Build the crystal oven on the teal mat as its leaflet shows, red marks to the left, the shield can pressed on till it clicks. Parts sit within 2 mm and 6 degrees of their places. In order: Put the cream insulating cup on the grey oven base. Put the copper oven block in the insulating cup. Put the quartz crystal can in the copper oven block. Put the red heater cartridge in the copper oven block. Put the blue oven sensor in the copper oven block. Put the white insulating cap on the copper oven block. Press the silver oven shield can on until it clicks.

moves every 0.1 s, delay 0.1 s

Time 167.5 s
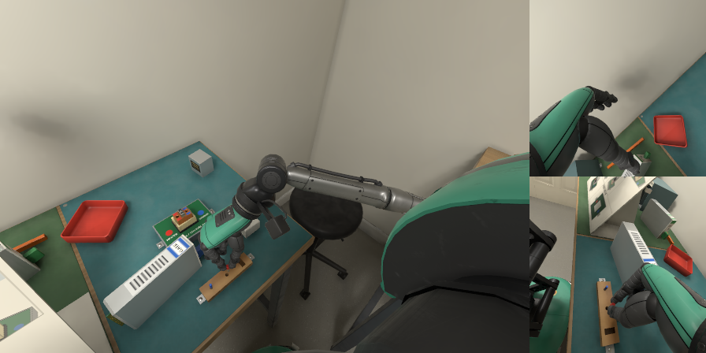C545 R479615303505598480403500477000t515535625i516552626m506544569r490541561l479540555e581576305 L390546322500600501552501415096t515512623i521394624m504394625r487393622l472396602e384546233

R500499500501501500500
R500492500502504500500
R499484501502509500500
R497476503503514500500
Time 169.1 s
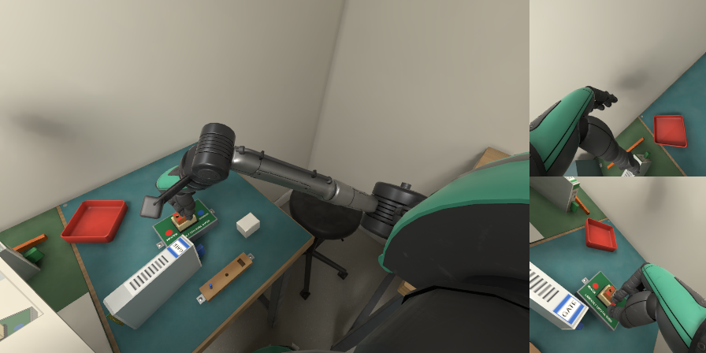C545 R455599325501600500417501555000t516535625i516552626m506544568r490541561l479540555e556582312 L390546322500600501552501415096t515512623i521394624m504394625r487393622l472396602e383546233

R476504521505517497500
R483507515504513497500
R491510508502508498500
R497508503
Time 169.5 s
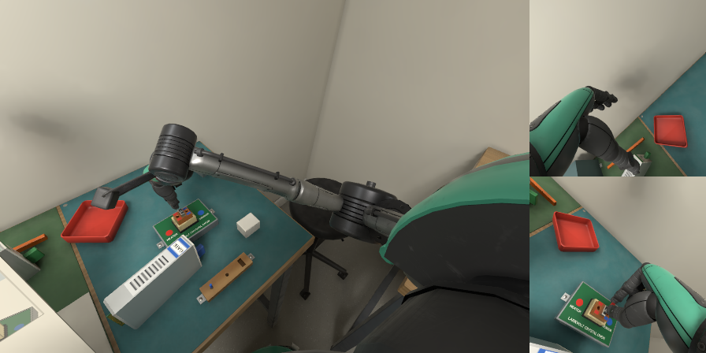C545 R447601332506600504430501572000t516535625i516552626m506544568r490541561l479540555e542583313 L390546322500600501552501415096t515512623i521394624m504394625r487393622l472396602e384546233

R500503501501501500500
hold
hold
R501500499497500503500
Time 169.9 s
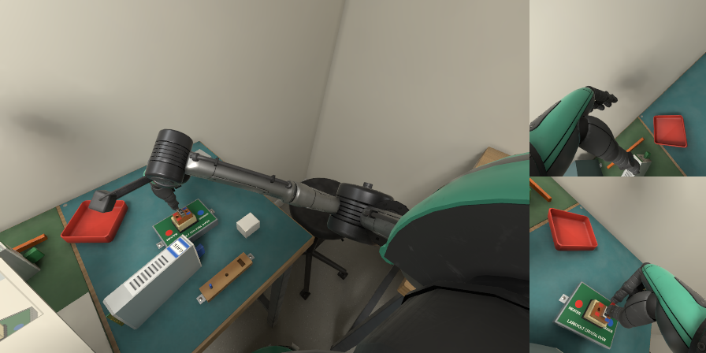C545 R446602333506600505432501573000t516535625i516552626m506544568r490541561l479540555e541583312 L390546322500600501552501415096t515512623i521394624m504394625r487393622l472396602e383546233

R502500499494500507500
R504501499491500511500t499507498i500499499
R504501500489500514500
R504502499489500514500
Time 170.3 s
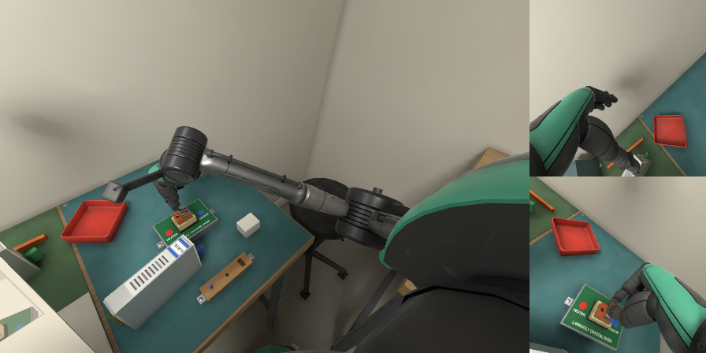C545 R447603332495600496432500573000t516535625i516552626m506544568r490541561l479540555e545585311 L390546322500600501552501415096t515512623i521394624m504394625r487393622l472396602e384546233

R503503499491500512500
R502505499494500507500
R501506500
hold
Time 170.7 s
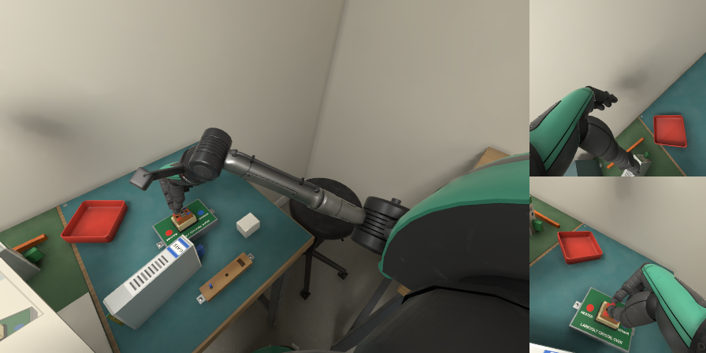C545 R447604331482597485432499573000t515535625i516552626m506544568r490541561l479540555e552587307 L390546322500600501552501415096t515512623i521394624m504394625r487393622l472396602e383546233

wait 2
R500500500
R500502500
R500503500501499501500
R500504500
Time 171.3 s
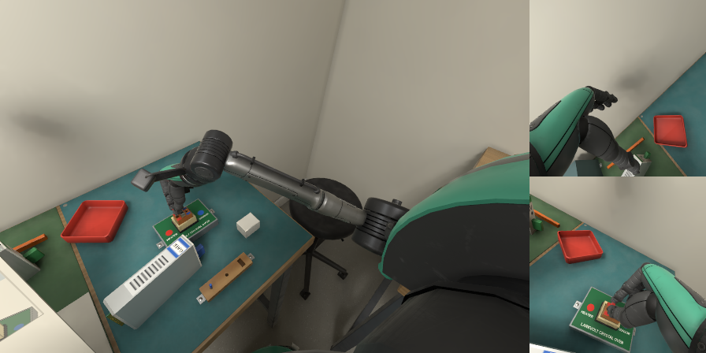C545 R447605331482597485432499573000t515535625i516552626m506544568r490541561l479540555e553588306 L390546322500600501552501415096t515512623i521394624m504394625r487393622l472396602e384546233

R500504500
R500504500
R500504499
R500504500
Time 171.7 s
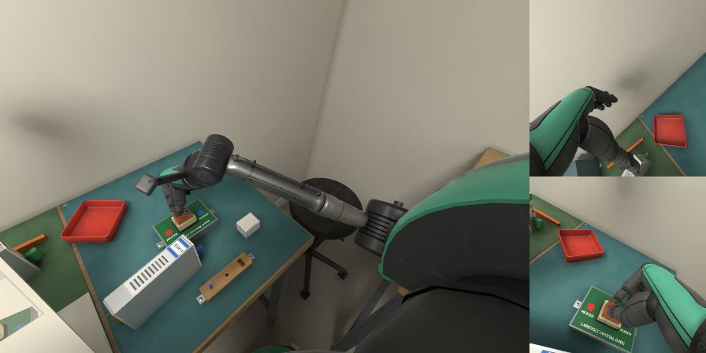C545 R447607331481597485431498572000t515535625i516552626m506544568r490541561l479540555e554588306 L390546322500600501552501415096t515512623i521394624m504394625r487393622l472396602e384546233

R500503500
R500502500
hold
hold
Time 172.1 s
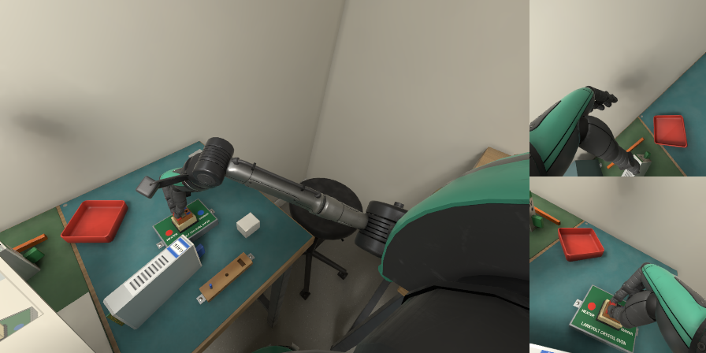C545 R447609331481597485431498572000t515535625i516552626m506544568r490541561l479540555e554588306 L390546322500600501552501415096t515512623i521394624m504394625r487393622l472396602e384546233

hold
R500499500t500504499i500499500
R500498500t501500500i500501500
Rt500499500
Rt500498500i500501500
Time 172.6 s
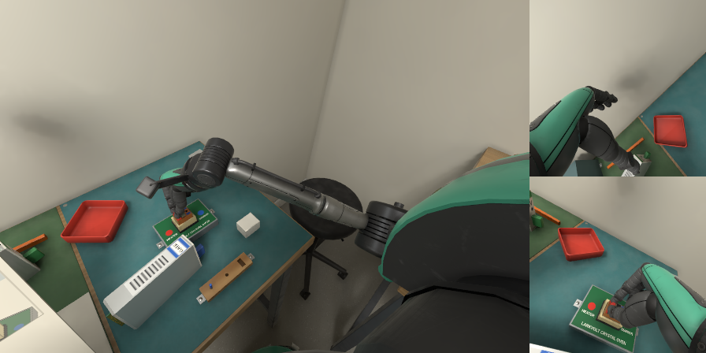C545 R447608331481597485431498572000t515535625i516553626m506544568r490541561l479540555e554588306 L390546322500600501552501415096t515512623i521394624m504394625r487393622l472396602e384546233

Rt500498500i500503501
Rt500498500i499505501
Rt500494499i498515500m500500502r500500502l500500502
R500498500t500496499i499511499m500500504l500499503
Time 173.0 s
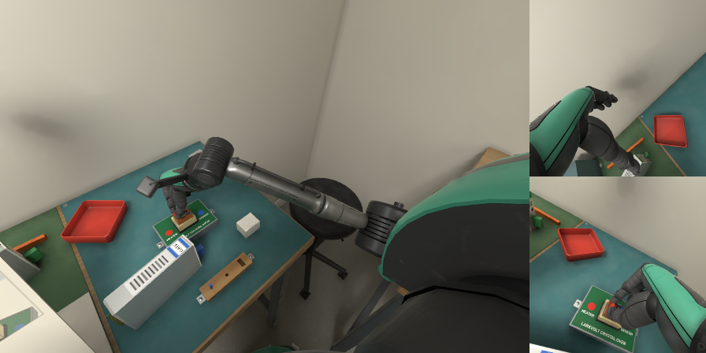C545 R447608331481597485431498572003t515531625i516554626m506544568r490541561l479540555e554588306 L390546322500600501552501415096t515512623i521394624m504394625r487393622l472396602e384546233

R500491500500501499500t499499500i499507499m500500505
R500481500500503499500t500503500m500500502r500500502l501499503
R500467499501509498500m500500502r500500502
R500455499503515496500i500499500r500500502
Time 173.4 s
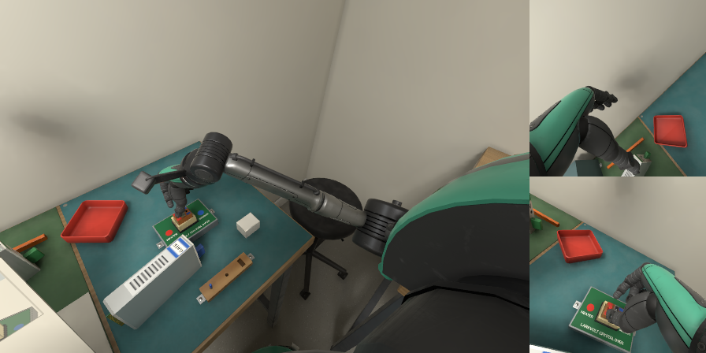C545 R447605331481597486432498574010t515529625i515563626m506544573r490541563l478539558e552588307 L390546322500600501552501415096t515512623i521394624m504394625r487393622l472396602e384546233

R499447499503518495500t500501500r500500502l500500501
R499446498503519494500m500500501
R502447495502519494500
R505450490502519494500e464471520
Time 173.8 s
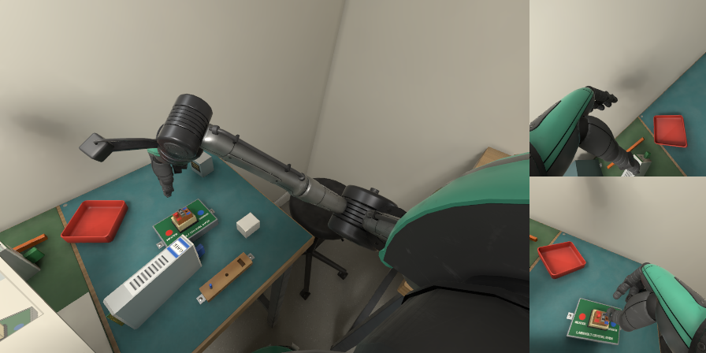C545 R447583331485599494454499589007t515531624i515563626m506543574r490541566l478539560e536582313 L390546322500600501552501415096t515512623i521394624m504394625r487393622l472396602e384546233

R510463482502516495500e490444538
R515477478502514495500e512421548
R520487477500514495500e517412541
R524491470499515495500e508410526
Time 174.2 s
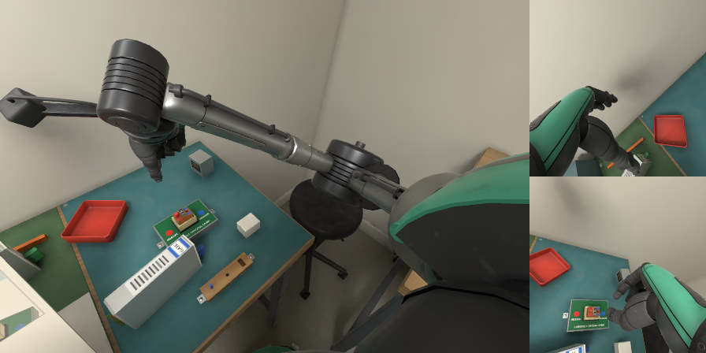C545 R451570325490599499472498596007t515531624i515563626m506543574r490541566l478539560e534564325 L390546322500600501552501415096t515512623i521394624m504394625r487393622l472396602e384546233

R528495462499517494500e501410514
R531499458499518494500e493422503
R532503457499516494500e489436496
R530514460499510496500e489454493 Le500500500
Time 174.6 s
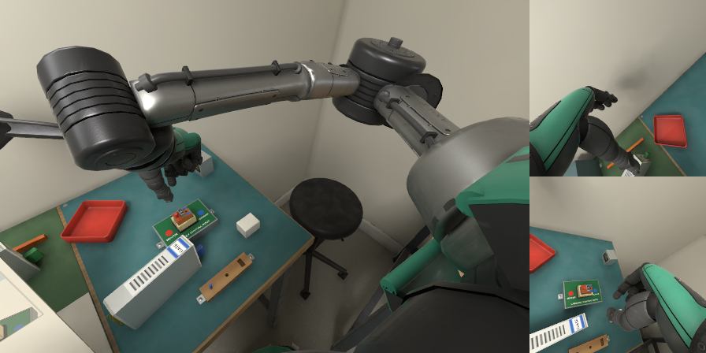C545 R463568308497600501497499600007t515531624i515563626m506543574r490541566l478539560e534524331 L390546322500600501552501415096t515512623i521394624m504394625r487393622l472396602e384546233

R526528466499505497500e488468492
R518542478e487480493
R509552489e485498497
R503556496e484514501
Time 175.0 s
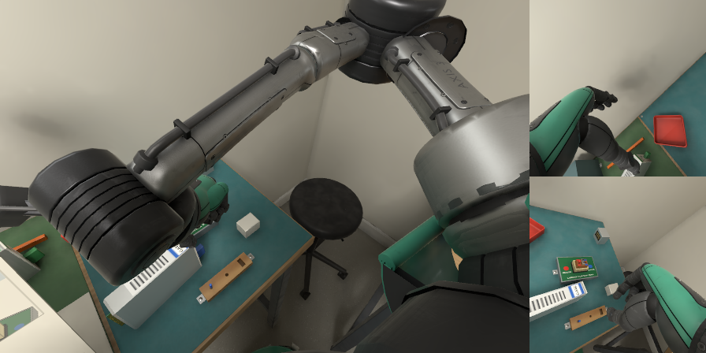C545 R472581297500600501503499600007t515531624i515563626m506543574r490541566l478539560e528516329 L390546322500600501552501415096t515512623i521394624m504394625r487393622l472396602e383546233

R501557499e484526501
R501556500e484528500
R501553500
R501542499
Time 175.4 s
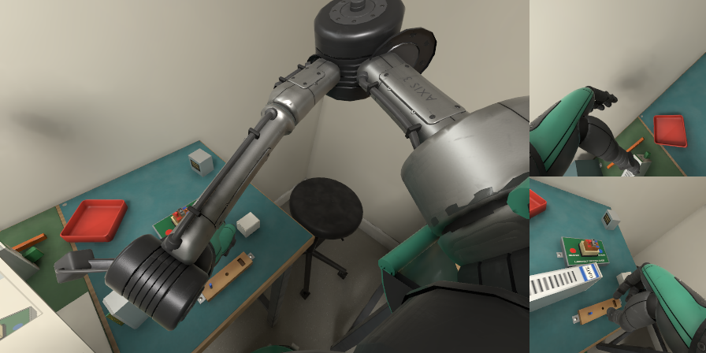C545 R472604296501600500503500600007t515531624i515563626m506543574r490541566l478539560e522526329 L390545322500600501552501415096t515512623i521394624m504394625r487393622l472396602e384546233

R500529499
R500514500
hold
hold
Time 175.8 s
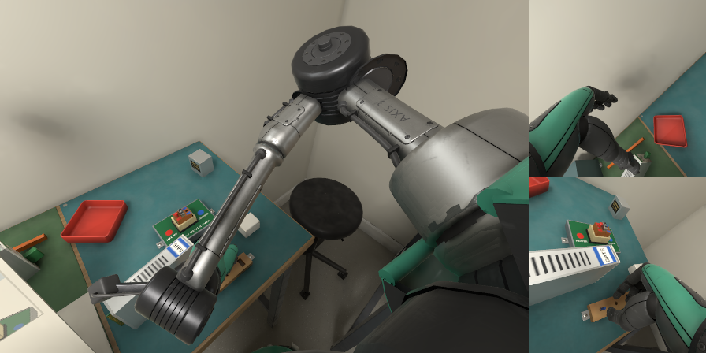C545 R472615296500600500503500600007t515531624i515563626m506543574r490541566l478539560e520531329 L390545322500600501552501415096t515512623i521394624m504394625r487393622l472396602e384546233

hold
hold
R498504496499499501500
R496509492499499502500
R497512493
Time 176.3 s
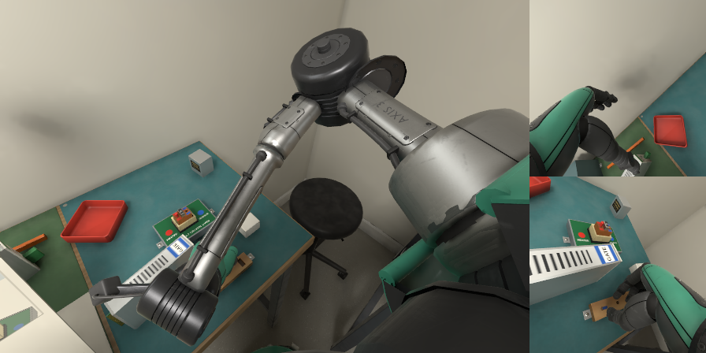C545 R472616295499600499503501600007t515531624i515563626m506543574r490541566l478539560e520531329 L390545322500600501552501415096t515512623i521394624m504394625r487393622l472396602e384546233

R499512497500500501500
R500510500e497502499
R501507500
R500503500
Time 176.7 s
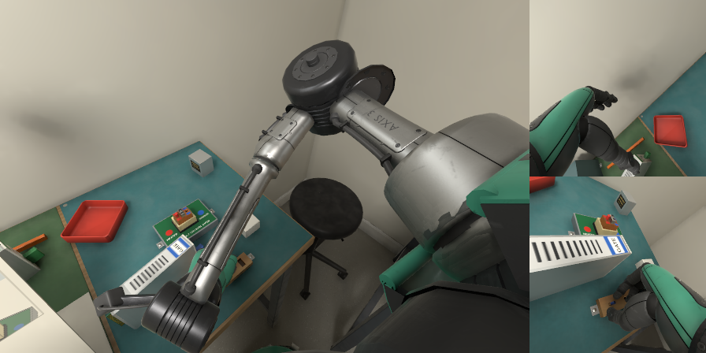C545 R471621294498600499503501600007t515531624i515563626m506543574r490541566l478539560e517534328 L390546322500600501552501415096t515512623i521394624m504394625r487393622l472396602e384546233

hold
R500500500
hold
Rt500503500i501496500
Rt500505500i501494500
R501499501t500505500i501494500
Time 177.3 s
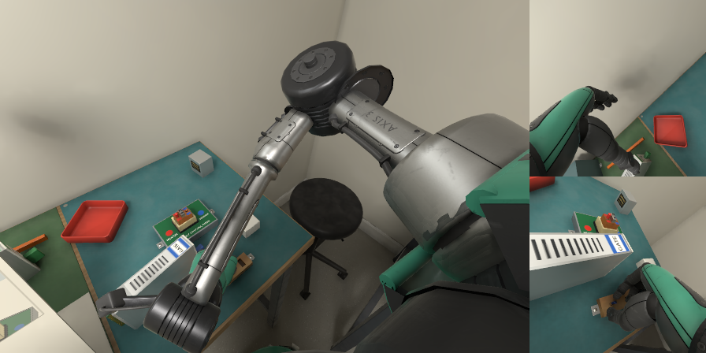C545 R471622294498600499503501600006t515532625i516562626m506543574r490541566l478539560e517535328 L390546322500600501552501415096t515512623i521394624m504394625r487393622l472396602e384546233

Rt499505500i500494500
Rt499505500i500494500
Rt500505500i501494499
Rt501502499i501496499
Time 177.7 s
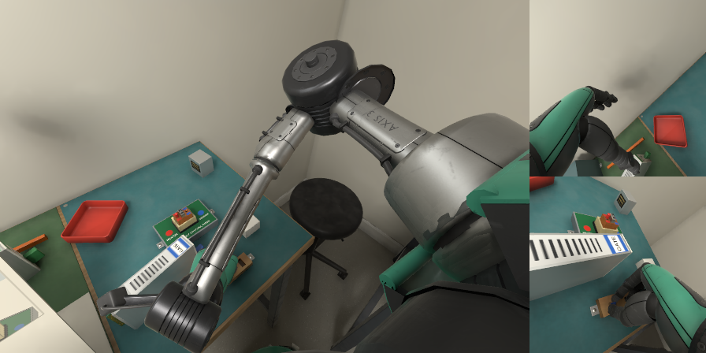C545 R471621294498600499503501600000t515537625i516555626m506543574r490541566l478539560e518535328 L390546322500600501552501415096t515512623i521394624m504394625r487393622l472396602e384546233

Rt501505498i501494498m500500498r500500498l501500498
Rm500500497r500500497l501500497
Rm500500497
Rm500500497r500500497l500500498
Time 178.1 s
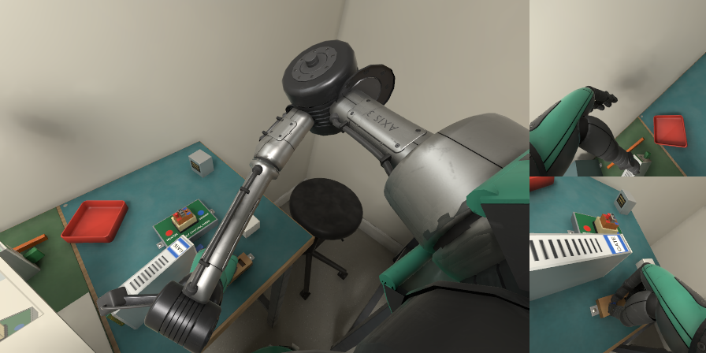C545 R471621294498600499503501600000t515537625i516554626m506544573r490541564l479539558e518535328 L390546322500600501552501415096t515512623i521394624m504394625r487393622l472396602e384546233

R500498499
R500495499
R500490500m500500498r500501499l500501499
R500487500
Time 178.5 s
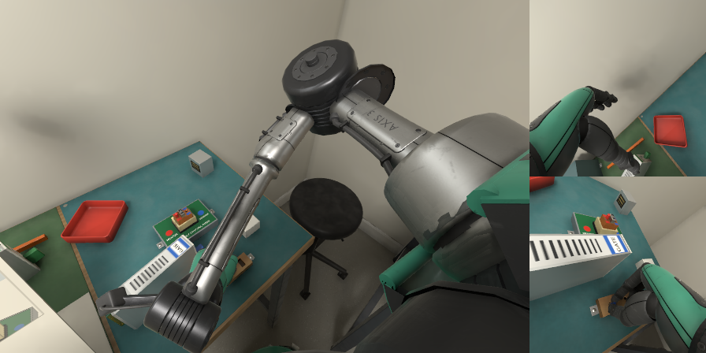C545 R471621294498600499502501600000t515538625i516554626m506544570r490540562l479539556e518534328 L390546322500600501552501415096t515512623i521394624m504394625r487393622l472396602e384546233

R501487500
R501488500
hold
R500497500
